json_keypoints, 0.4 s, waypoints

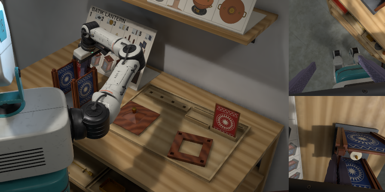R 636 -272 940, 21 16 -97, -60 80 0, 3. L 284 112 1211, 0 0 -100, 0 -100 0, 128. Base. Camera -885 -145 1991, 76 -21 -61, -25 -97 1
{"right": {"points": [611.2, -291.0, 1055.9, 643.1, -281.5, 940.0, 629.1, -262.9, 940.1]}, "left": {"points": [283.6, 111.9, 1331.2, 283.6, 37.7, 1211.3, 283.6, 185.7, 1211.1]}, "base": [0.0, 0.0, 0.000]}

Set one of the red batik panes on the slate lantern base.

{"right": {"points": [611.6, -290.4, 1055.1, 652.5, -294.0, 939.1, 620.0, -250.6, 939.0]}, "left": {"points": [284.1, 111.8, 1331.0, 284.0, 37.7, 1211.1, 284.0, 185.7, 1210.9]}, "base": [-0.2, 0.1, 0.000]}
